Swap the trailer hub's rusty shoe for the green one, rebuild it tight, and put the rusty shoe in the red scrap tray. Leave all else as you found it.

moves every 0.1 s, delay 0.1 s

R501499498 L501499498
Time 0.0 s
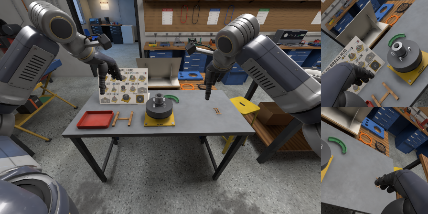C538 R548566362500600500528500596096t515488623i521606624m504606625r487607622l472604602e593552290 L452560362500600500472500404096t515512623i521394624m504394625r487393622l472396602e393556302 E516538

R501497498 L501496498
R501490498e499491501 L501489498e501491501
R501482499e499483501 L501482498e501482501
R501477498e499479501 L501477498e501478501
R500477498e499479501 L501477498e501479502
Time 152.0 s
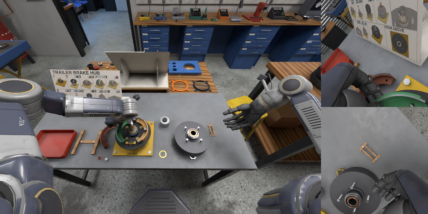C550 R575617332410543496543590507064t515508624i521586626m504586625r488586622l472589609e620591256 L443649343497600497593502462000t515461625i524446625m507446626r490457556l478458550e406563308 E500550

Lt500502500i499498500m499498500
Lt500503500i500497500m500497500
Lt500503500i500496500m500496500
Lt500510499i500491500m500491499r500502503l500502504
Lt500510499i500494500m500493499r500503504l500501503
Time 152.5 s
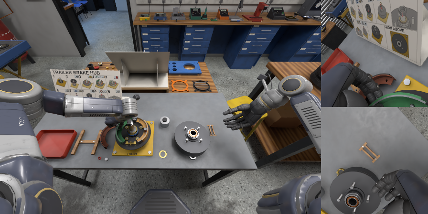C550 R575617332410543496543590507064t515508624i521586626m504586625r488586622l472589609e621591256 L443649343497600497593501462012t515466625i523440625m506440626r490458557l478459551e406562308 E500550

Lt500509499r500501505l501502505
Lt500501500m500499500r500501503
L500498499l500500502
L500489499t500497500i501499500r500500502l500500502
L499479499t500498500r500500502
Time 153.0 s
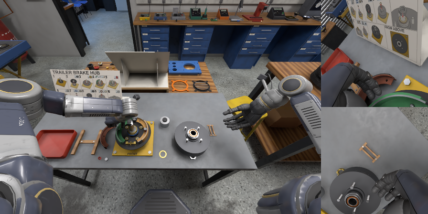C550 R575617332410543496543590507064t515508624i521586626m504586625r488586622l472589609e621591256 L443647343497600497593502462021t515472624i523436625m506435625r490460562l478460556e405561307 E500550

L499475498e497484497
L499476498r500500502l500500502e498484497
L500485499r500500502
Lr500500502
Ll501500501
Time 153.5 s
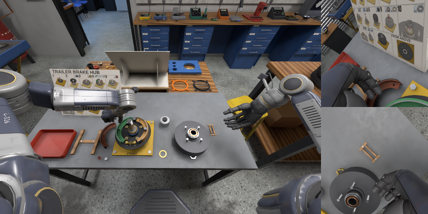C549 R575616332410543496543590507064t515508624i521586626m504586625r488586622l472589609e621590257 L443637343497600497593501462021t515471624i524435625m506435625r490460565l478461559e404555306 E500550

hold
hold
Lt500504502i500494502m500504498
Lt499517503i497481503m499515486
Lt500531501i495469501m499522467
Lt500534498i495468497m499517460
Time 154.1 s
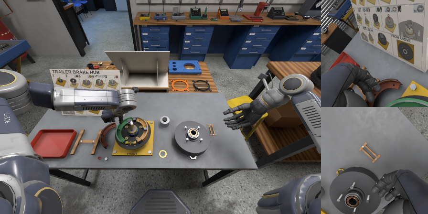C550 R575616332410543496543590507064t515508624i521586626m504586625r488586622l472589609e621590256 L443637343497600497593501462032t514481627i523422628m506447615r490460566l479461560e404555306 E500550

Lt501525496i494479495m501504470
Lm501500485
hold
Lm500500496
hold
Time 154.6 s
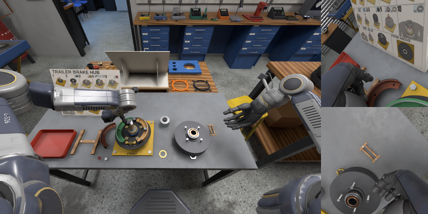C550 R575616332410543496543590507064t515508624i521586626m504586625r488586622l472589609e621590256 L443637343497600497593501462069t515512623i516399625m506457577r490460566l479461560e404555306 E500550

hold
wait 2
L496499494500503500500t499491501i499503500
L492500489500508500500t500484501i500511500
L489500483500513499500t500485498i500509500
L487500478500516499500t500488493i500506498
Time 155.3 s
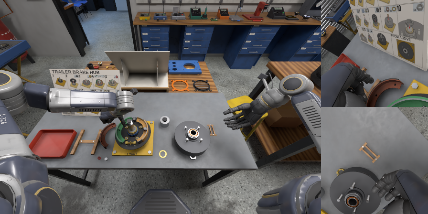C550 R575616332410543496543590507064t515508624i521586626m504586625r488586622l472589609e621590256 L441637340497600497590502457058t515503624i515405627m506457575r490460566l479461560e402554304 E500550

L485500476500517499500t500488485i499508487e480487478
L485500477501517499500t500490485i500511482e481486476
L486501477501518499500t501489490i501510485
L486502476500518499500t502489495i502510493e476494467
L486503477500517500500t502489499i502510499e475501464
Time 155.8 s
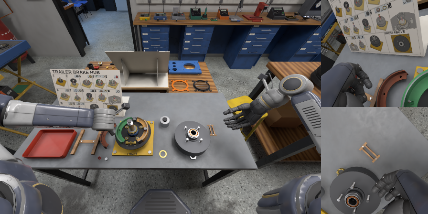C550 R575616332410543496543590507064t515508624i521586626m504586625r488586622l472589609e621590257 L433638327498600499569501428027t516482607i516423608m506457575r490460566l479461560e387547287 E500550

L486505479500517500500t501491500i501511500e479500464
L487507480500517499500t500498499i501504498m500500498r500500499l500500499e483493464
L488509480500517499500t499505500i500503500m500500499r499500500l500501500
L489512481500518499500t500502500i500502500e486500461
L489515482500518499500t500499500r500500501e485509455
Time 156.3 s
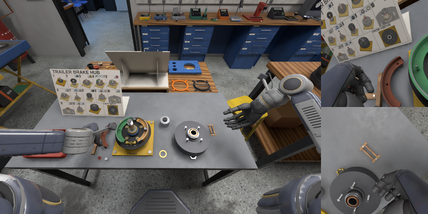C549 R575616332410543496543590507064t515508624i521586626m504586625r488586622l472589609e621590257 L427641317499600499544500410014t517474606i518433607m506457574r490460565l479461559e379545271 E500550

L489517483500517499500t500496500i500502500e488511456
L489518484501517499500t500497499i500503499l500499500e492511458
L489523484501517499500t501490496i502511495m500500498r500500498l500499498e495513463
L490528485500516499500t500498500i500500501m500500501r499500500l500499500
L494527489500511500500t500496499i500503499m500499500r500500499l500500499
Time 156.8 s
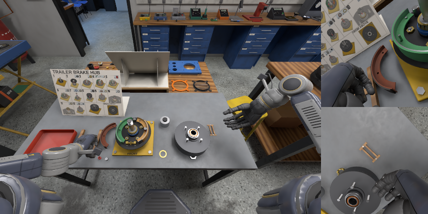C549 R575616332410544496543590507064t515508624i521586626m504586625r488586622l472589609e621591257 L420654308500600500508500400004t518468604i519441605m506457573r490460565l478461559e373553245 E500550

L497524494500506500500t500503502i499495502m500499502r500500501l500500501
L499514497
L499504499m500500501
hold
L500499499
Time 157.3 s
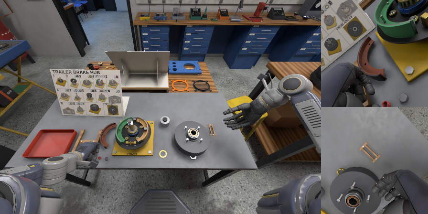C549 R575616332410544496543590507064t515508624i521586626m504586625r488586622l472589609e621590257 L419662306500600500500500400009t518470606i518437607m506456575r490460566l478461560e372559243 E500550

L500500499
L499506499
L499512499e499516495
L500515500e500521491
L500515500501501500500e501521490
L500513499e502518492
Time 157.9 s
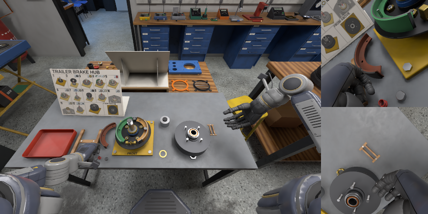C549 R575616332410544496543590507064t515508624i521586626m504586625r488586622l472589609e621590257 L419668306500600500500500400009t518470606i518436607m506456575r490460566l478461560e372567239 E500550

R500500499 L500511499e502515495
L500506499e501508497
Le500502500
hold
Lt500496500i500504500
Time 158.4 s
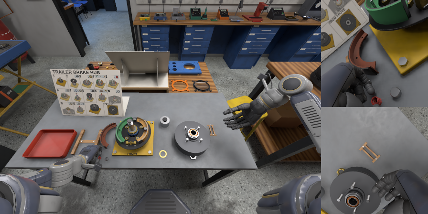C549 R575616332410544496543590507064t515508624i521586626m504586625r488586622l472589609e621590257 L419672306500600501499501400009t518470606i518436607m506456575r490460566l478461560e373571238 E500550

Lt500495500
Li501505500
Li501505500
Lt500502500i500501500
Lt500500498i500502498m500500498r500500498l501500498
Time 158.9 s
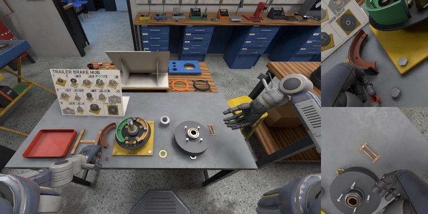C549 R575616332410544496543590507064t515508624i521586626m504586625r488586622l472589609e621590257 L419671306500600501499501400003t518466607i518441608m506456574r490460566l478461560e373571238 E500550

Lt500498498i500502498m500500497r500500497
Lt500496498i500503498m500500497r500500497l501500497
Li500503499m500500497r500500497
Lm500500497r500500497l500500498
L500499499m500500497r500500497l500500498
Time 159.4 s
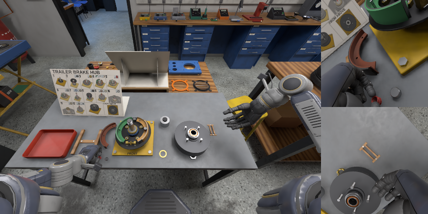C549 R575616332410544496543590507064t515508624i521586626m504586625r488586622l472589609e621590257 L419671306500600501499501400002t518466605i518441607m506456571r490460563l479461557e373571238 E500550

L500496499m500500497r500500497l500499498
L500491499i501504499m500500497l501499498
L500486499
L500482499t501497499m500499498r500499499l500499498
L500482499
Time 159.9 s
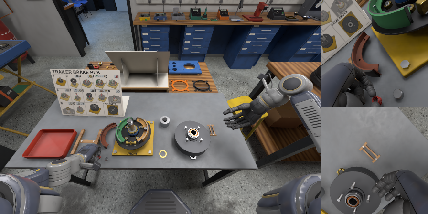C549 R575616332410544496543590507064t515508624i521586626m504586625r488586622l472589609e621590257 L419667306500600501499501400002t518466606i519442608m506456566r490460559l479460553e372565238 E500550

L500484499
L500490499m500500499r500499499
hold
hold
hold
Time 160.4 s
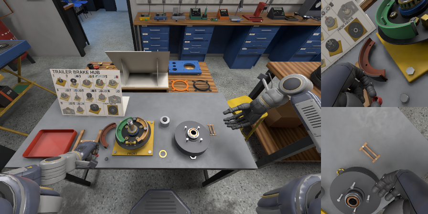C549 R575616332410543496543590507064t515508624i521586626m504586625r488586622l472589609e621590257 L419661306500600501499501400002t518466606i519442608m506455564r490458558l478459552e372561238 E500550

L504490506
L509479513
L513468520
L518462526
L524466531e512465552
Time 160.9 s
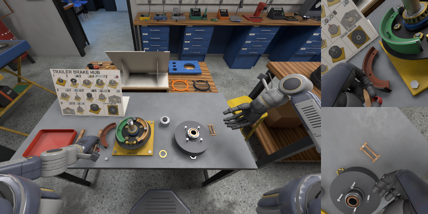C549 R575616332410544496543590507064t515508624i521586626m504586625r488586622l472589609e621590257 L422653311500600501499501400002t518466606i519442608m506455564r490458558l478459552e373553247 E500550

L529475535e513483552
L533486538500500500500e513505550
L534495536
L527502528t500496499i500504498r499499500
L518506518500500500500
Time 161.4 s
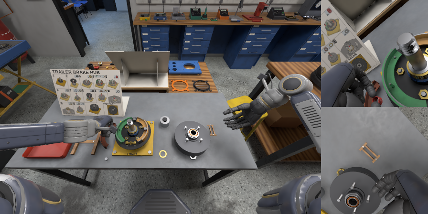C550 R575616332410544496543590507064t515508624i521586626m504586625r488586622l472589609e621590257 L441642332500600500499500400002t518466606i519442608m506455564r490458558l478459552e381548278 E500550

L509505508
hold
hold
hold
L499505500
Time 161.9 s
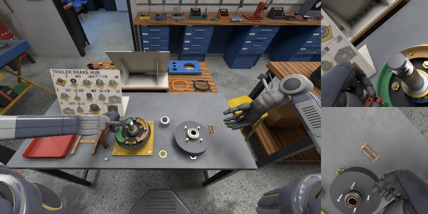C549 R575616332410544496543590507064t515508624i521586626m504586625r488586622l472589609e621590257 L444643336500600500499500400002t518466607i518442608m506455564r490458558l478459552e382550281 E500550

L499511500
L499512500
L499511499
L499510499e501509503
L499509499i501503498e501507503
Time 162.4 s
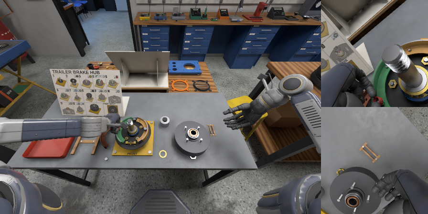C550 R575616332410543496543590507064t515508624i521586626m504586625r488586622l472589609e621590257 L444648336500600500499500400002t518466607i518443608m506455564r490458558l478459552e382556282 E500550

L500505499t500499500i500501500e501505502
Lt500501500i500499500
Lt500503500i500498500
Lt500505501i499496500
Lt500503500
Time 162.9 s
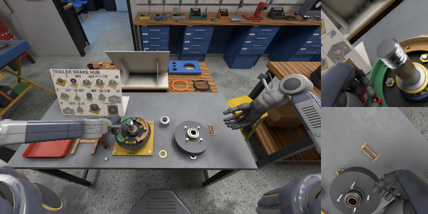C549 R575616332410543496543590507064t515508624i521586626m504586625r488586622l472589609e621590257 L444650336500600500499500400003t518467607i519442607m506455564r490458558l478459552e382557282 E500550

Lt500501500i499496501
Li499496501
L498500499
L498493500i499496502
L498485500
L500481499i500499500m500501503r500500502l500501502
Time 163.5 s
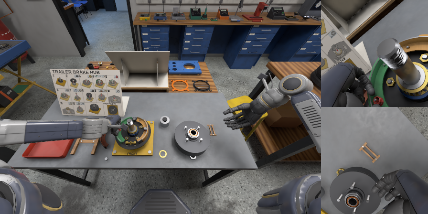C549 R575616332410543496543590507064t515508624i521586626m504586625r488586622l472589609e621590257 L443649336500600500499500400009t518470607i518437608m506455564r490458558l478459552e382556282 E500550

L501482498m500500506r500501504l500500503
L500489498i500501499m500500506r500500504l500500503
Lm500500506r500499503l500500503e502493502
Lm500500502r500500502
Lm500500502r500500502
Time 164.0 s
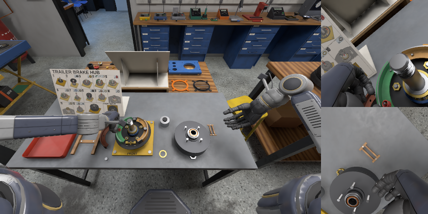C549 R575616332410543496543590507064t515508624i521586626m504586625r488586622l472589609e621590257 L444643336500600500499500400009t518470607i518437608m506456571r490458562l478459556e382549281 E500550

L499499498t500502499i500497500m500500502l500500501
L494498491r500500501l500500501
L487499483r500501501
L480499474
L475500467r500501501l501501501
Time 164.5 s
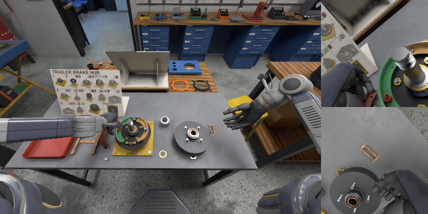C550 R575616332410543496543590507064t515508624i521586626m504586625r488586622l472589609e621590256 L441643332500600500499500400012t518472606i518434608m506456574r490458564l478459558e380549277 E500550

L475505463r500501501e487499456
L478511462e489506455
L485521464r500501501l501501501e490520459
L492530468e492534464
L497535474e495541470
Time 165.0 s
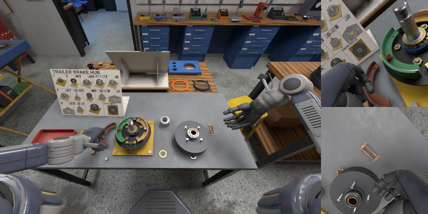C549 R575616332410543496543590507064t515508624i521586626m504586625r488586622l472589609e621590257 L429648314500600500499500400012t518472606i518434608m506456574r490460566l479461559e373552253 E500550

L498537479e500539478
L499531487
L500522494
L500512498
hold
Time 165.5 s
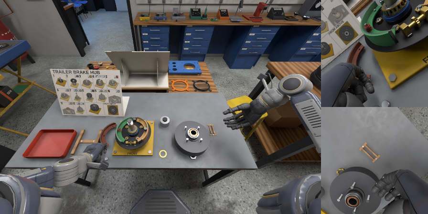C549 R575616332410544496543590507064t515508624i521586626m504586625r488586622l472589609e621590257 L428665305500600500499500400012t518472606i518434608m506456574r490460566l479461559e373571241 E500550

hold
L500499499
L500501499
L500508499e502512493
L500515499e505523485
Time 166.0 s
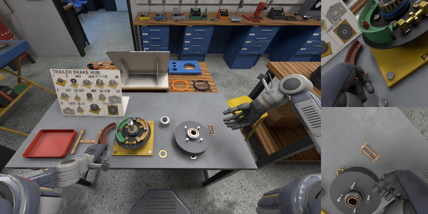C549 R575616332410544496543590507064t515508624i521586626m504586625r488586622l472589609e621590257 L428667304500600500499500400012t518472606i518434608m506456574r490460566l479461559e373572241 E500550

L500517499e507525484
L500515499e506520487
L500508499
hold
hold
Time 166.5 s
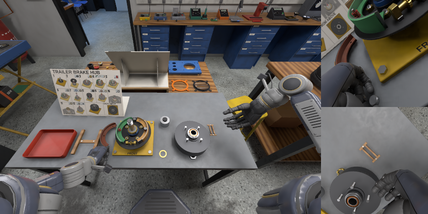C549 R575616332410543496543590507064t515508624i521586626m504586625r488586622l472589609e621590257 L428674304500600500499500400012t518472606i518434607m506456574r490460566l479461559e375582234 E500550

Lt500495500i500505500
L499500499
hold
Li501505500
Lt500502500i500501500
Lt500500499i501503499m500500498r500499498l500500499
